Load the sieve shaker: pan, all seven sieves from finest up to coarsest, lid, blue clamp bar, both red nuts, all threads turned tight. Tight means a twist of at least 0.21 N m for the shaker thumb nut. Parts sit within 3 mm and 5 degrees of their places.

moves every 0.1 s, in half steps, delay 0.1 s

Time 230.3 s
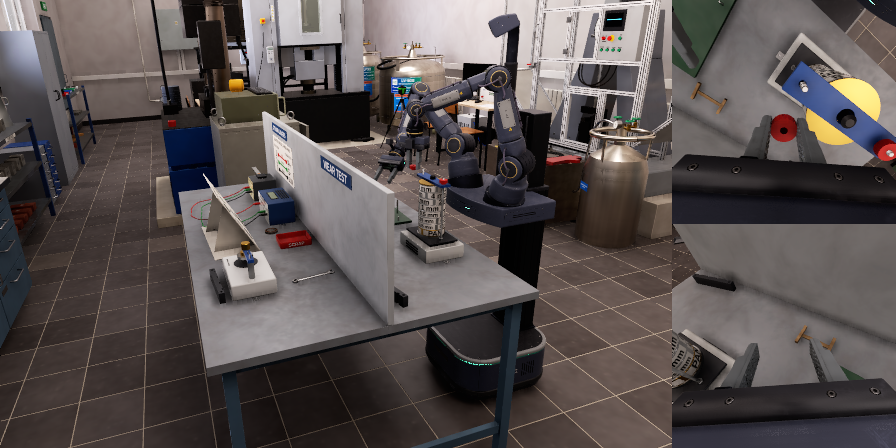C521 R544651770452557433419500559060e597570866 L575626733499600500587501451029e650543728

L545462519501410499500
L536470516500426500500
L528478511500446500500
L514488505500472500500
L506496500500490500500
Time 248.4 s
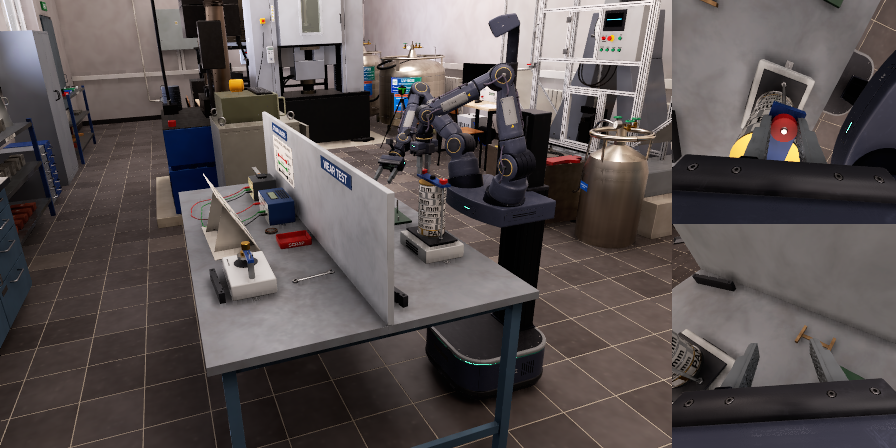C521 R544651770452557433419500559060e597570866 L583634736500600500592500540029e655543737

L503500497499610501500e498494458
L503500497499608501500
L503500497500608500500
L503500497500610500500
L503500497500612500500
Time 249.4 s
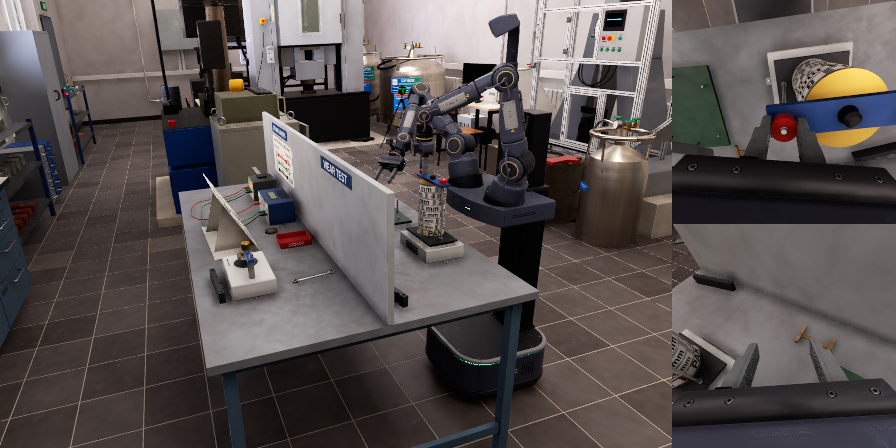C521 R544651770452557433419500559060e597571866 L583634736500600500493500400029e652542718

L503500497500610500500
L503500497500608500500
L503500497499610501500
L503500497499608501500
L503500497500608500500e496502486
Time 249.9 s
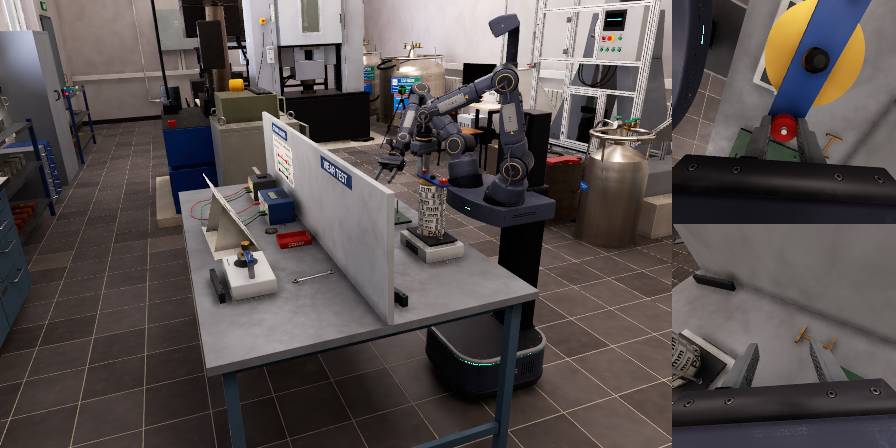C521 R543651770452557433419500559060e597570866 L583634736500600500411500454029e650543711

L503500497500608500500
L503500497499610501500
L503500497499608501500
L503500497499610501500
L503500497500610500500
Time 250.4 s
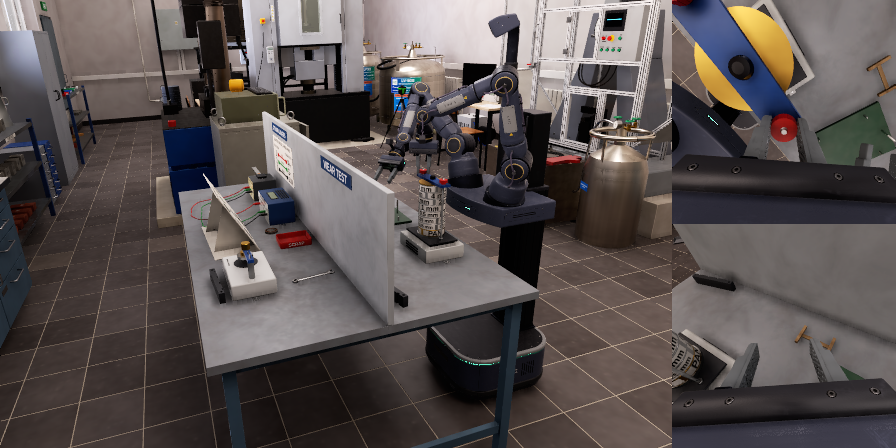C521 R544651770452557433419500559060e597570866 L583634736500600500415500552029e649544706

L503500497500610500500
L503500497500610500500
L503500497500608500500
L503500497499610501500e497504489
L503500497499602501510
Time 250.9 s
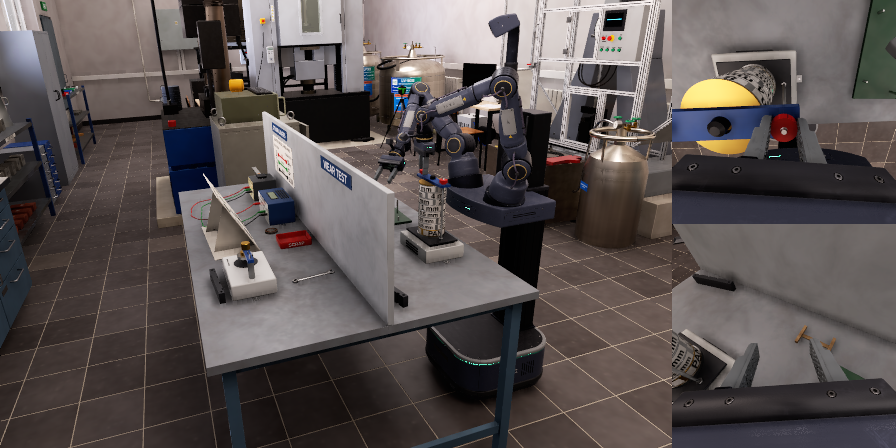C521 R544651770452557433419500559060e597570866 L583634736500600500500500600029e647546702

L503500497500564500500
hold
hold
hold
hold
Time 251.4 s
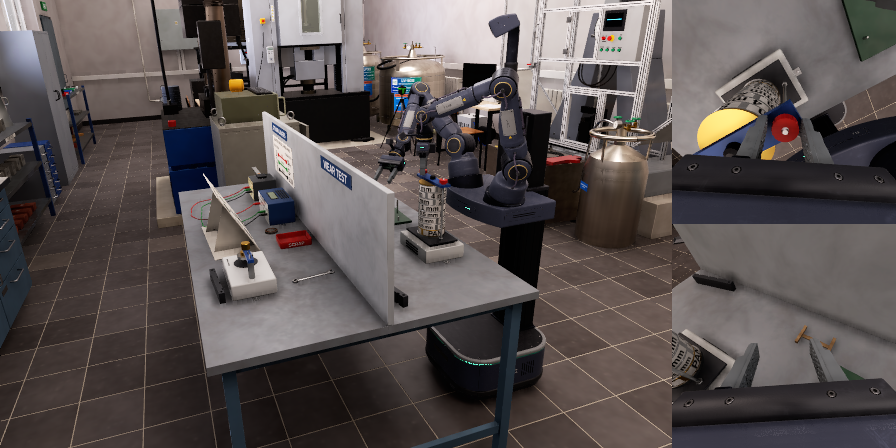C521 R544651770452557433419500559060e597570866 L583635736500600500528500596039e647546700

L503498500500492500500
L503498500500454500500
L503498500500414500500
L503498500501396501500
L503500500501392501500
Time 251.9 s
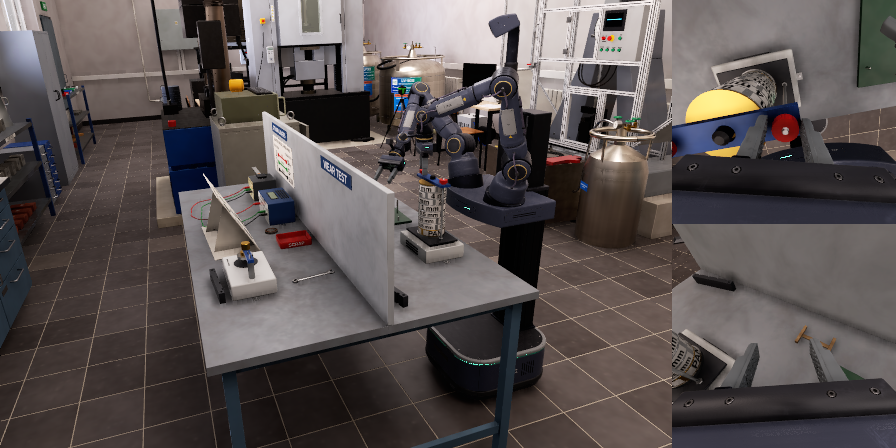C521 R544651770452557433419500559060e597570866 L583634736500600500476500597039e648545702

L503500500500390500500
L503498500500390500500e506492524
L503498500500390500500
L503500500500390500500
L503500500500392500500
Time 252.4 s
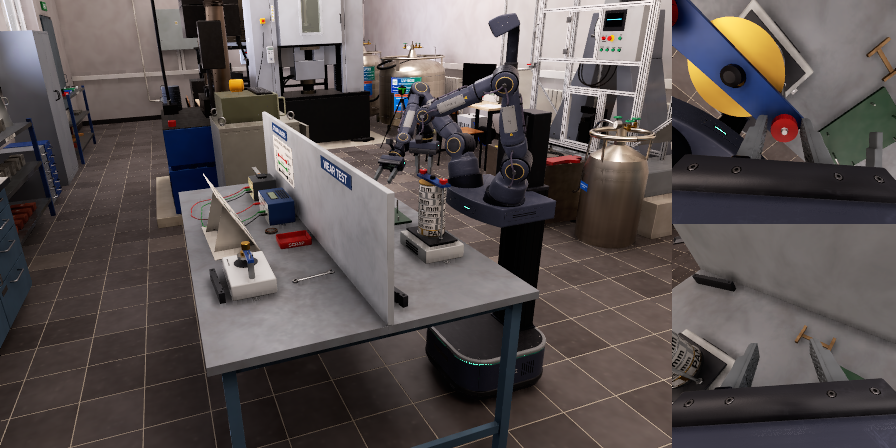C521 R544651770452557433419500559060e597570866 L584635736500600500404500529039e649543708

L503498497500392500500
L503498497500390500500
L503500500501390501500
L503500500501390501500e506496527
L503498500501390499500
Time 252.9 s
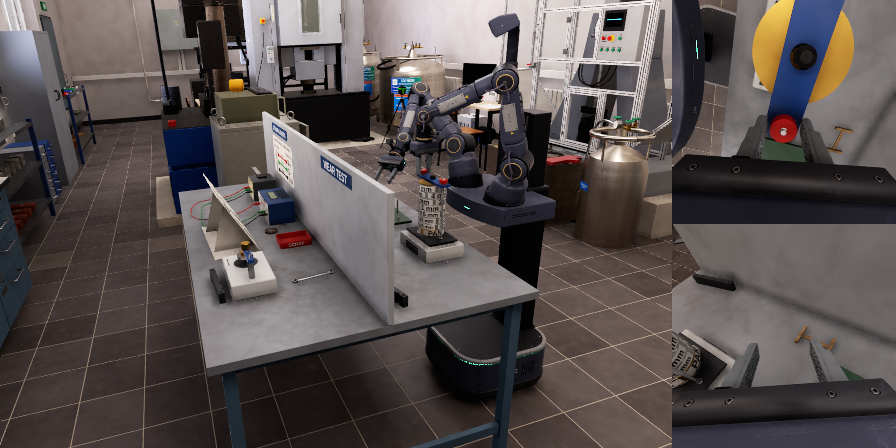C521 R544651770452557433419500559060e597570866 L584635736499600500426500433039e651542713

L503498500501392499500
L504500498500392500500
L504500498500392500500
L503498500500392500500
L501498499500390500500e506500532
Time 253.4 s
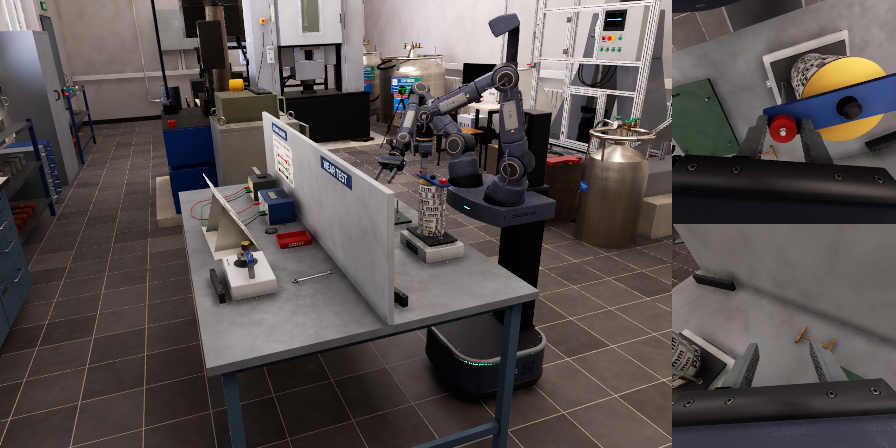C521 R544651770452557433419500559060e597570866 L584634736500600500517500402039e652542719

L501500499500390500500
L503500500501390501500
L503498500501388501500
L504498498500390500500e507502541
L501500499500390500500
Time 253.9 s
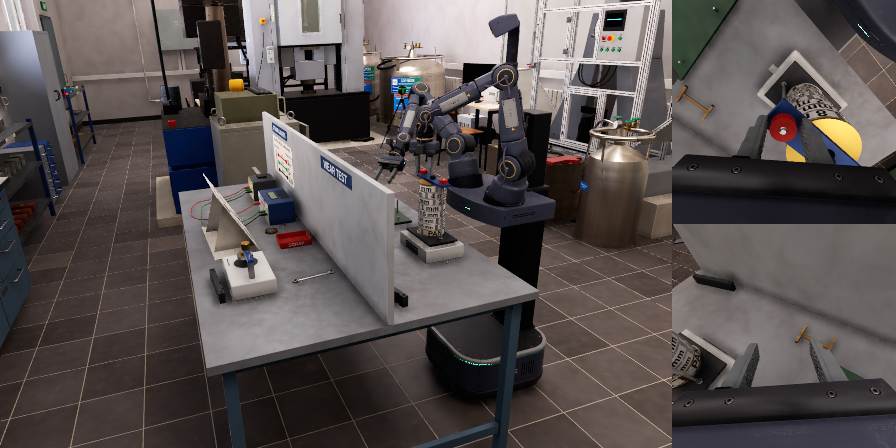C521 R544651770452557433419500559060e597570866 L584634736500600500594500465039e654542728

L503500500500392500500
L503498500500390500500
L504498498501392501500
L503500497501390501500e502510555
L503500497500392500500
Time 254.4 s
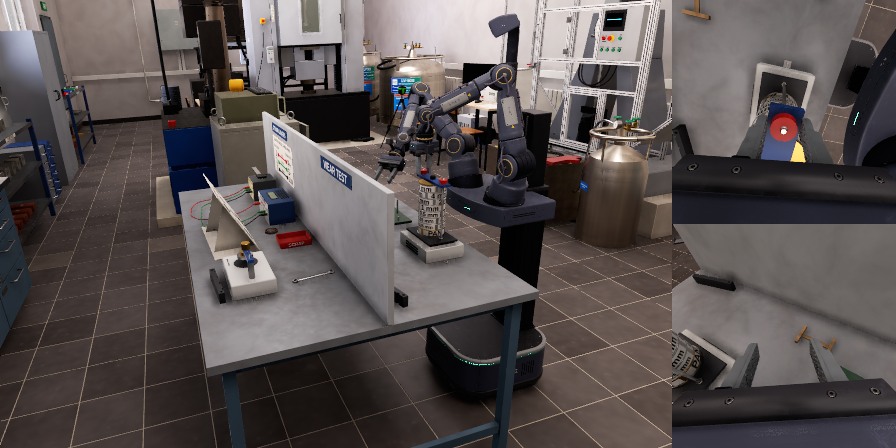C521 R544651770452557433419500559060e597570866 L584635736500600500579500561039e655544741

L503500500500398500500
L503500500500438500500
L503498497500478500500
L501498499
L503500500500500500461
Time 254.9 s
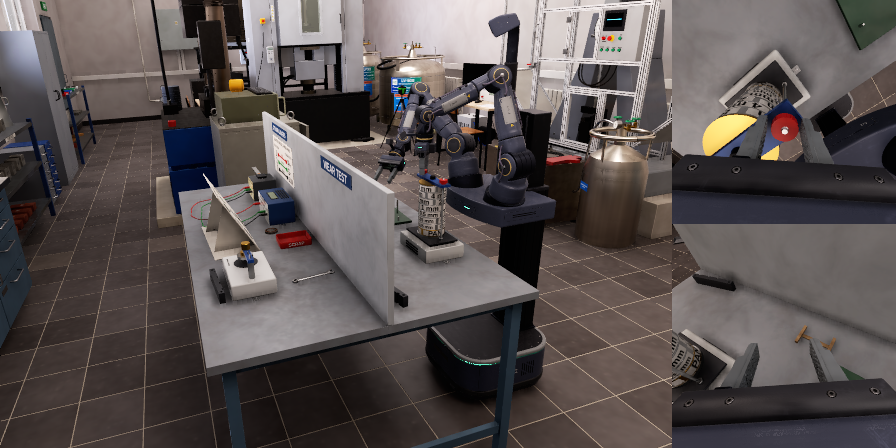C521 R544651770452557433419500559060e597570866 L583634736500600500541500591039e655546749

L503500500
hold
hold
hold
hold
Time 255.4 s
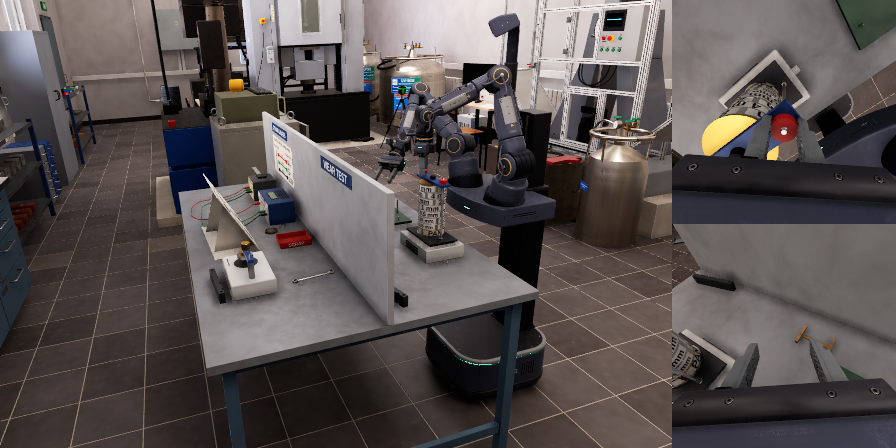C521 R544651770452557433419500559060e597570866 L583635736500600500541500591028e655546749

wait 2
L503498497500546500500
L503498497500592500500
L503498497500608500500
L503498497501608501500
L501498499501608501500
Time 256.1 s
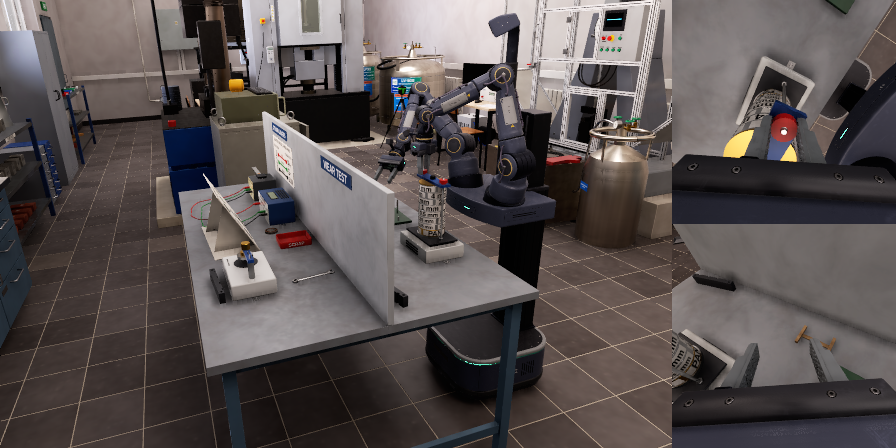C521 R544651770452557433419500559060e597570866 L584635736500600500587500549027e655543737

L503498500500608500500
L503498500500612500500
L504498498500610500500
L504498498500608500500
L504498498500608500500e495500469
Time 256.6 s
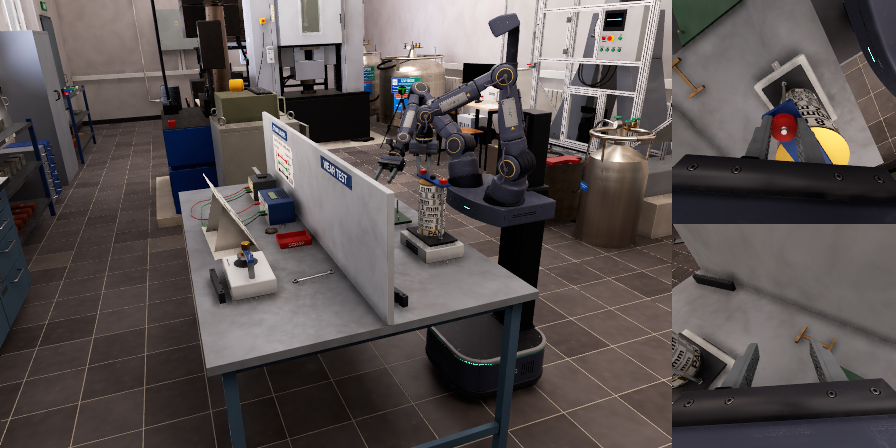C521 R543651770452557433419500559060e597570866 L583635736500600500587500451027e653542725

L504498498500610500500
L504498498500610500500
L504498498500612500500
L504498498500610500500
L504498498500606500500
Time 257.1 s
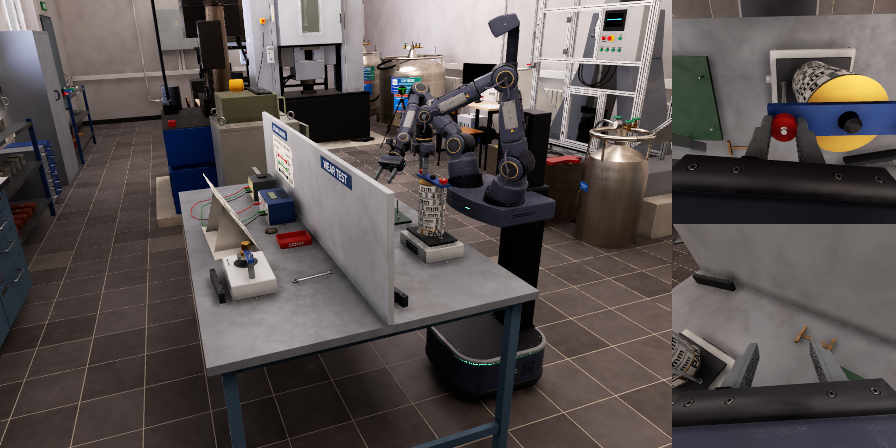C521 R543651770452557433419500559060e597570866 L583635736500600500503500400027e652542717

L505498497500610500500
L505498497500610500500e495502482
L504498496500610500500
L504498496500610500500
L504498496500610500500
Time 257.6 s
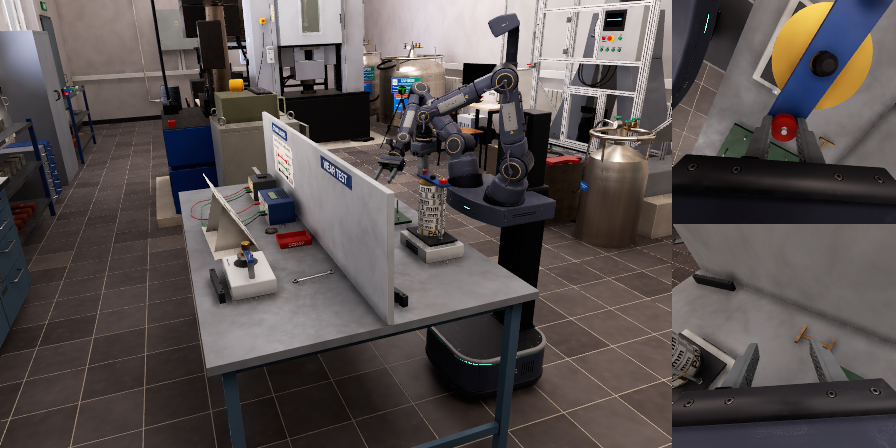C521 R544651770452557433419500559060e597570866 L583635737500600500416500445027e650543711

L504498496500608500500
L504498496499608501500
L504498496499608501500
L504498496499610501500
L501498496499610501500e495504490
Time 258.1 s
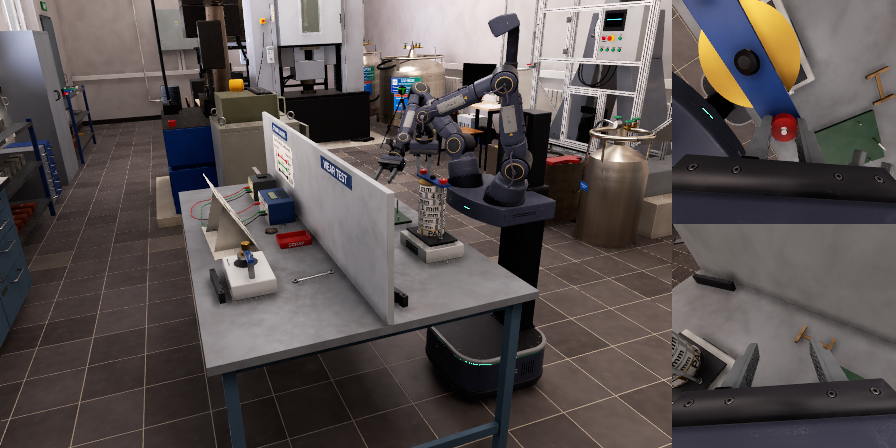C521 R543651770452557433419500559060e597570866 L584635737500600501410500543027e649544705

L501498496499608501500
L501498496499608501500
L501498496499612501500
L501498496499608501500
L501498496500602503511
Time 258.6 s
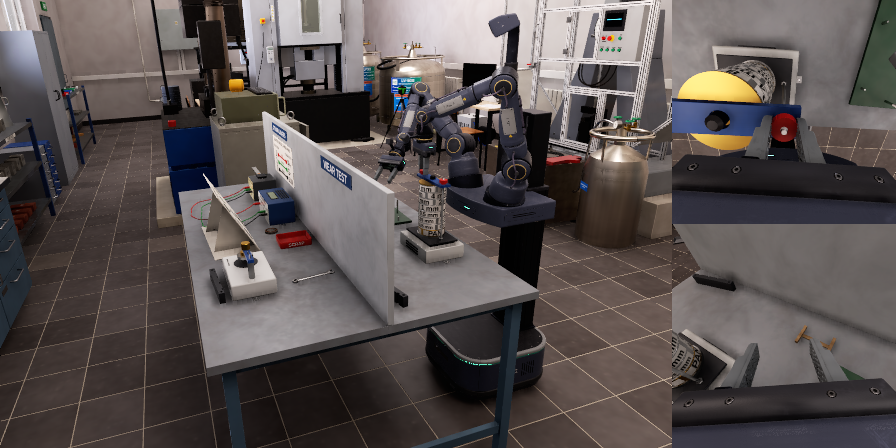C521 R544651770452557433419500559060e597570866 L584635736501600500490500600027e647546701

L501498496500564503500
hold
L501498499
L503500500500492500500
L504500501500454500500
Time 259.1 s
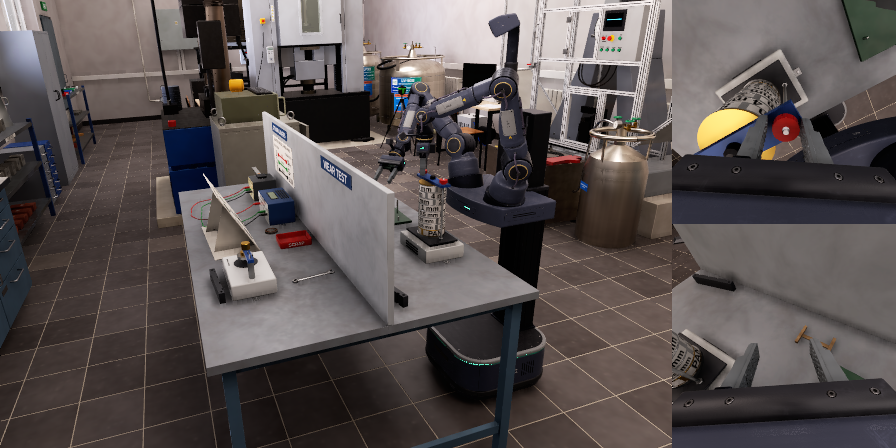C521 R544651770452557433419500559060e597570866 L583635736500600500528500596038e647546700

L503500500500414500500
L503500500500394500500
L503498500500392500500e507494522
L503498500500390500500
L503498500501390501500
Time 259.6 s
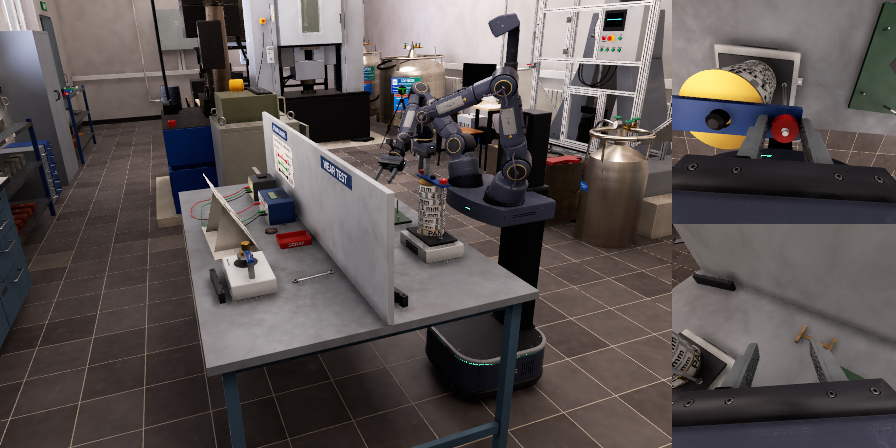C521 R544651770452557433419500559060e597570866 L584635736500600500448500585038e648545705

L503500500501390501500
L503500497500390500500
L501498499501392499500
L503498500500390500500e506494524
L503500500500392500500
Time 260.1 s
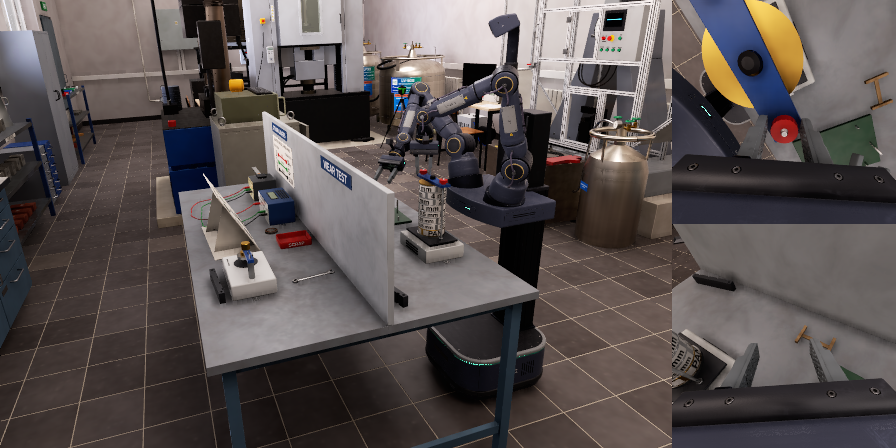C521 R544651770452557433419500559060e597570866 L583635736500600500400500499038e650543709

L503500500500390500500
L503498497500390500500
L504498498500390500500
L503500500501392501500e506496527
L503500500501392501500
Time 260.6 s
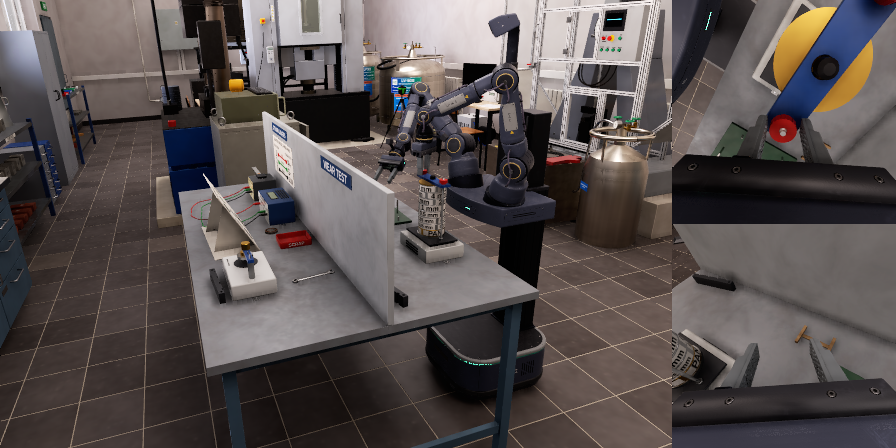C521 R544651770452557433419500559060e597570866 L584635736500600500449500414038e651542715

L503498500501392499500
L501498499501392499500
L501500499500390500500
L504500498500390500500
L504498498500390500500e508500536
